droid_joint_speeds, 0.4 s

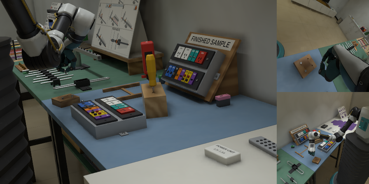R joints 24 5 90 40 -99 -62, 493 -164 113, 0 0 -100, 31 95 0, 0, tips 17 35 106, 19 56 108, 6 44 71, -10 41 63, -22 39 57. Torso joints 443. Base. Camera -1148 -771 455, 95 19 -25, 17 -98 -10

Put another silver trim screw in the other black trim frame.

[0.00, 0.01, 0.00, 0.01, 0.00, 0.00, 1.00, 0.000, 0.000, 0.000, 0.000, 0.000, 0.000, 0.000, 0.000, 0.000, 0.000, 0.000, 0.000, 0.000, 0.000, 0.000, 0.000, 0.079, 0.156, -0.387]
